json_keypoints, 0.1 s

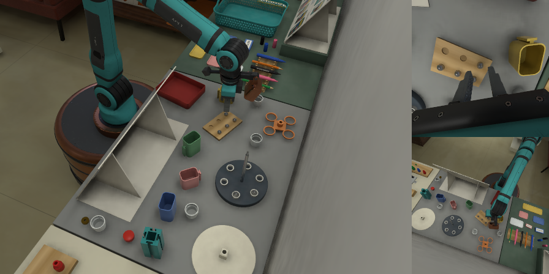R 632 66 64, 0 0 -100, -48 88 0, 30. Base. Camera 1049 -690 932, -35 52 -78, 81 58 3
{"arm": {"points": [631.6, 65.7, 183.6, 643.5, 43.4, 63.7, 619.6, 87.7, 63.6]}, "base": [0.0, 0.0, 0.000]}

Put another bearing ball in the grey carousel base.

{"arm": {"points": [631.9, 64.5, 168.5, 643.9, 42.2, 48.6, 619.9, 86.6, 48.5]}}
